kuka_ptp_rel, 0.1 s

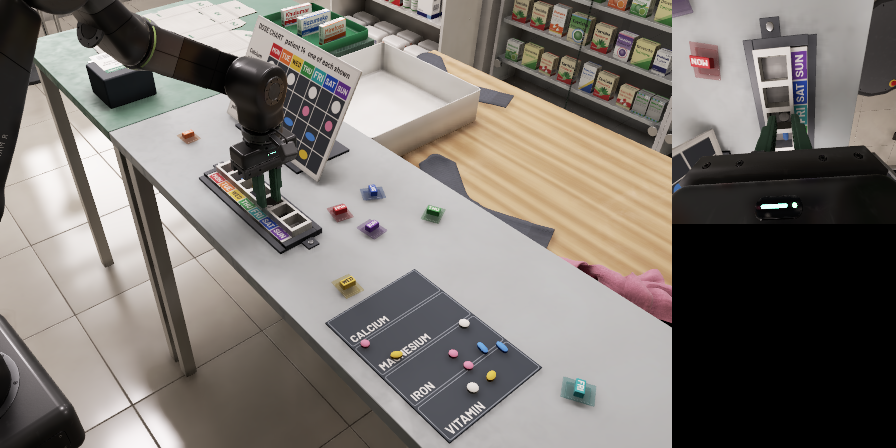R joints -8 50 75 0 55 104, 629 16 38, 0 -1 -100, -99 10 0, 20. Torso joints 461. Base. Camera 80 -722 729, 54 55 -64, 71 -70 -1

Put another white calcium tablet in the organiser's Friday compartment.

PTP_REL {A1 0.20, A2 -0.29, A3 0.16, A4 0.00, A5 0.12, A6 -0.20}
GRIP(30.2)
